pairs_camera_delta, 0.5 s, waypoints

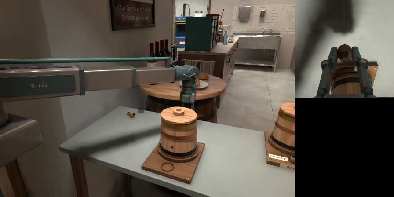R 203 90 1050, 2 93 36, 90 14 -42, 29. Base. Camera 557, -2 -93 -36

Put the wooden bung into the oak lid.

position x=-24 y=-133 z=-105 rotation rx=+0.0 ry=+0.0 rz=+0.1 grip=-29 | base forward=+0 left=+0 turn_left=+0.0
